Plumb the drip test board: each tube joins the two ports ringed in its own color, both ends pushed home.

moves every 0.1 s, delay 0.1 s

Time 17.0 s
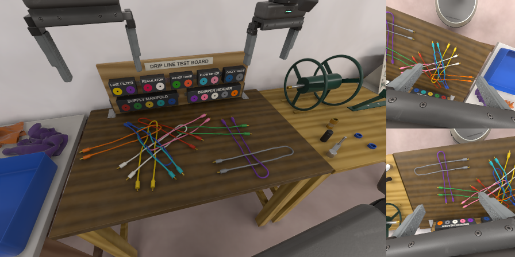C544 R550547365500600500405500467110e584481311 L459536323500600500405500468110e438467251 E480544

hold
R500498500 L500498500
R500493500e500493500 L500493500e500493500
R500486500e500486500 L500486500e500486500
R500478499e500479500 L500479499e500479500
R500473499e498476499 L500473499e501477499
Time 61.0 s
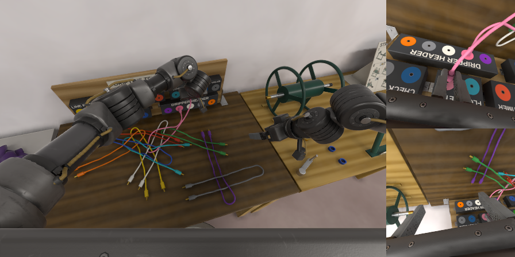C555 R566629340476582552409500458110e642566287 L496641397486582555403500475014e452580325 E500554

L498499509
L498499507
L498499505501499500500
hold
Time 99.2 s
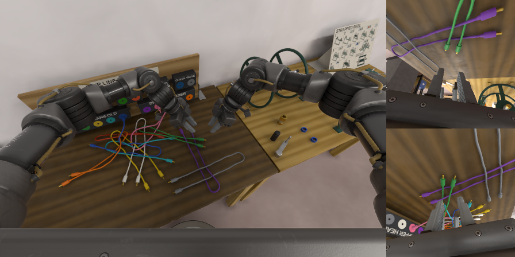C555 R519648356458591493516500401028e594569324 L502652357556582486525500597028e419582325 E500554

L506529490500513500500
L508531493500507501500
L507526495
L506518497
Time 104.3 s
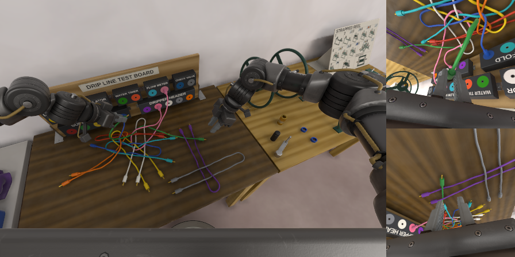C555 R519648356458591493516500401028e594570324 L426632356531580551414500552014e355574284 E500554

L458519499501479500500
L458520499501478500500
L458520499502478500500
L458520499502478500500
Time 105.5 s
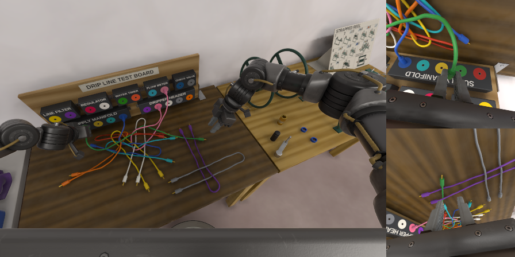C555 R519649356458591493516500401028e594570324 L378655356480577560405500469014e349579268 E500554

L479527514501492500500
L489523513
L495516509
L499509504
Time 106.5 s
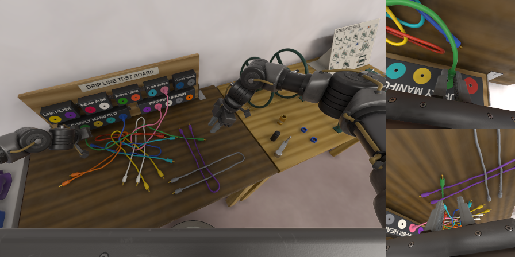C555 R519649356458591493516500401028e594570323 L372665361476577560407501462014e352585271 E500554

L496499513
L497499510
L497500508
L496499509500500501500
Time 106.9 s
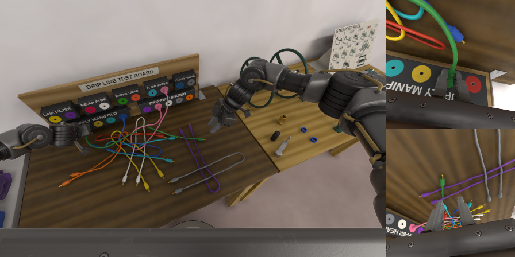C555 R519649356458591493516500401028e594570324 L370665365476577559407500462014e354586273 E500554

hold
L497501506
hold
hold
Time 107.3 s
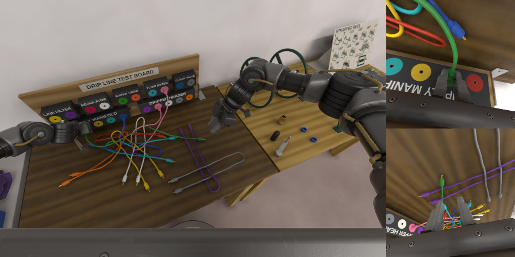C555 R519649356458591493516500401028e594570324 L369665367476577559407500462014e354586274 E500554

L497501506e501498505
L495501510501500500500
L494501514502500501500
L493501516503499501500
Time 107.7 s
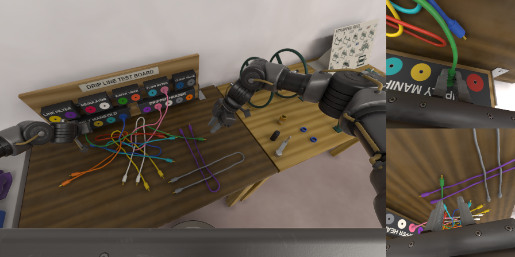C554 R519648357458591493516500401028e594570324 L369665368476577559407500463014e354585276 E500554

L493501516
hold
hold
R499502503 L498501506
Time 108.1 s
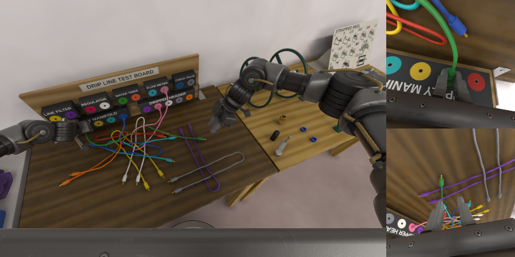C554 R519648357458591494516501401028e594570325 L368665370476577559407499463014e354586277 E500554

L500500500
L501500499
R499500500 L501500498
R500499499 L501500499
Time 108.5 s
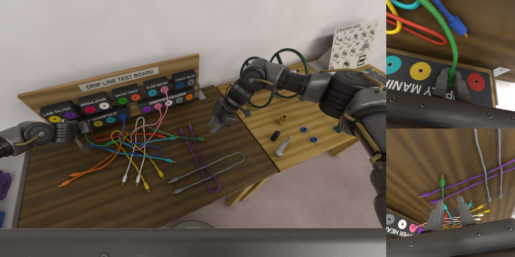C555 R520648356458591493516500401028e595569323 L369665368475576560408500462014e355586274 E500554

hold
hold
L501500499500501500514
hold
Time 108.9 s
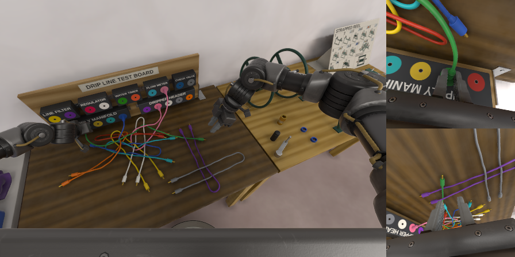C555 R519648356458591493516500401028e594569323 L369665368475575561408500462014e354586274 E500554

hold
hold
L501495497
L504487490
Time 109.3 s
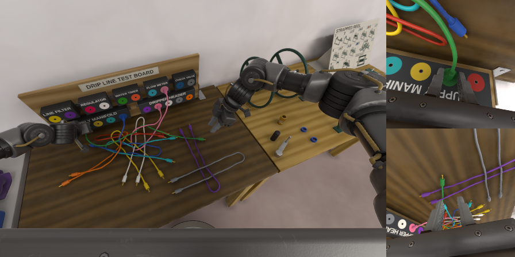C555 R519648356458591493516500401028e594569324 L369665368475575561407500463028e354585274 E500554

L509478478
L516473464
L523474461500504500500
L529479469499512499500
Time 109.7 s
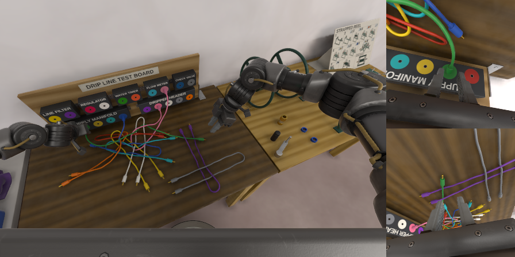C555 R519648356458591493516500401028e594569323 L372658360475575561407500463028e351581269 E500554

L529486485498518499500
L528491497497521499500
L527494504497521499500
L525494507497521500500
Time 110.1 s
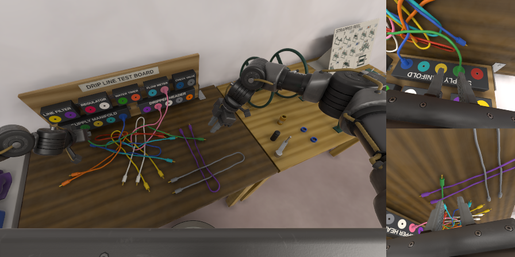C555 R519648356458591493516500401028e594569324 L383652352488577563402500481028e347576265 E500554

L525495506497521500500
L526495506497521500500e502495510
L526495506497521500500e503497511
L525495506497521500500e504498512
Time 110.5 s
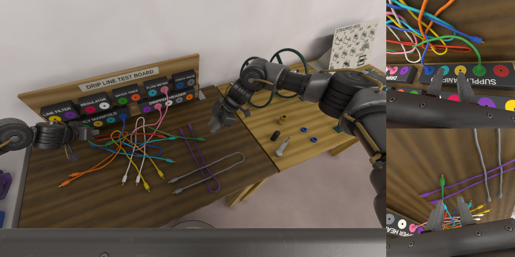C555 R519648356458591493516500401028e594569324 L393650354505579561400500509028e347575267 E500554

L525495506497521500500
L525495505497521501500
L526495505497521501500
L525495505497521501500
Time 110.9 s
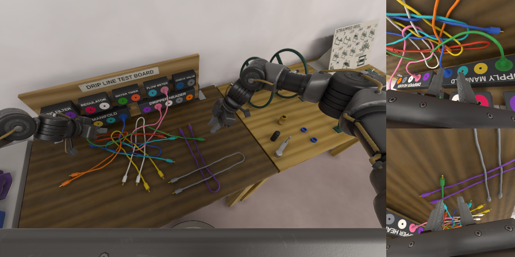C555 R519649356458591493516500401028e594570324 L404648357523582553408500540028e350576273 E500554

L524495505497521501500
L525495505498521502500
L526496505498521502500
L525496505498521502500
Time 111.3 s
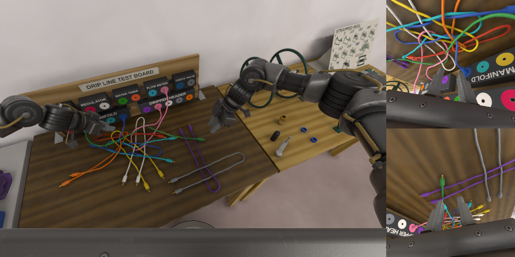C555 R519649356458591493516500401028e594570324 L412646358533584544421500561028e353576279 E500554

L525496505498521502500
L525496505498521502500
L525496505498521502500
L524496505498521502500
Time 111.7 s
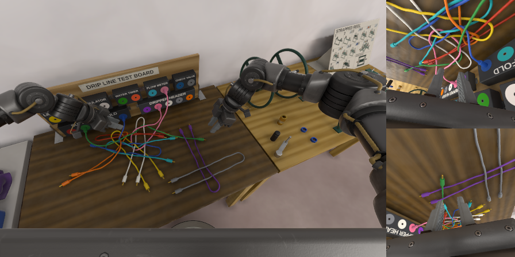C555 R519649356458591493516500401028e594570324 L422645360542586531441500581028e359576288 E500554

L524497504499521502500
L524497504499520503500
L524497504499521503500
L524496504499521503500e526489530
